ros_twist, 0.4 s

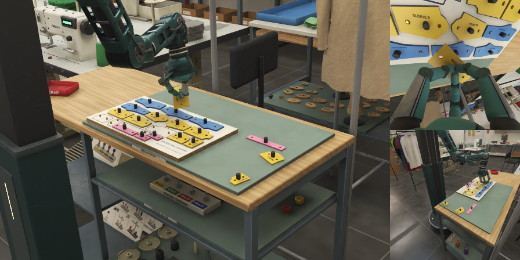R 496 201 112, 20 37 -91, 24 88 42, 6, tips 0 -11 151, 9 5 152, -11 7 152. Base. Camera -480 -1097 725, 56 71 -42, 77 -64 -5

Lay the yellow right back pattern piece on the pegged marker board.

twist: {linear: {x: -0.217, y: -0.069, z: -0.063}, angular: {x: -0.60, y: 0.53, z: 1.39}}
gripper: {position: 0.000}
thumb: {thumb_x: 0.000, thumb_y: 0.000, thumb_z: 0.000}
index: {index_x: 0.000, index_y: 0.000, index_z: 0.000}
middle: {middle_x: 0.000, middle_y: 0.000, middle_z: 0.000}
cmd_vel: {linear: {x: 0.000, y: 0.000}, angular: {z: 0.000}}
